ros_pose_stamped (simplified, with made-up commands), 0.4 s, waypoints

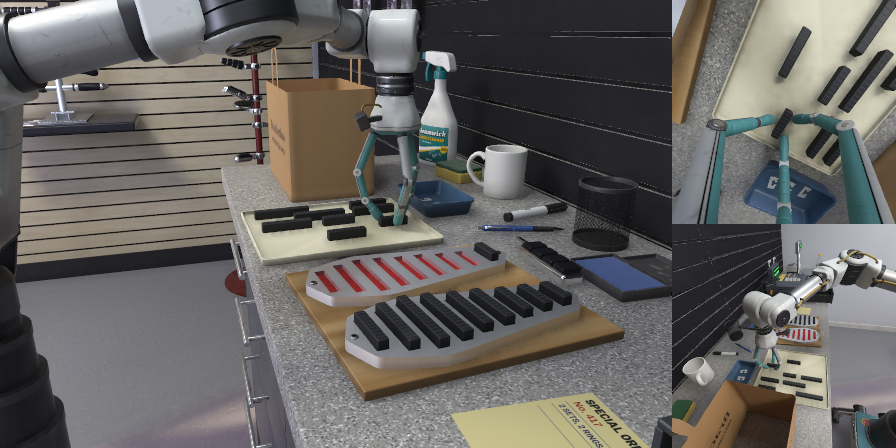R 655 54 21, 0 0 -100, -14 99 0, 30, tips 0 -22 200, 18 11 200, -18 11 199. Base. Camera 432 -833 323, 13 94 -33, 99 -14 -1
pose: {position: {x: 0.6553, y: 0.0536, z: 0.0208}, orientation: {x: 0.070, y: -0.998, z: 0.000, w: 0.001}}
gripper: {position: 0.0299}
thumb: {thumb_x: 0.0000, thumb_y: -0.0217, thumb_z: 0.1996}
index: {index_x: 0.0184, index_y: 0.0107, index_z: 0.1997}
middle: {middle_x: -0.0182, middle_y: 0.0107, middle_z: 0.1993}
base: {forward: 0.0000, left: 0.0000, turn_left: 0.000}

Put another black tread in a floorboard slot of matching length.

pose: {position: {x: 0.6551, y: 0.0536, z: 0.0209}, orientation: {x: 0.070, y: -0.998, z: 0.000, w: 0.001}}
gripper: {position: 0.0028}
thumb: {thumb_x: 0.0000, thumb_y: -0.0096, thumb_z: 0.1993}
index: {index_x: 0.0114, index_y: 0.0067, index_z: 0.1997}
middle: {middle_x: -0.0112, middle_y: 0.0067, middle_z: 0.1993}
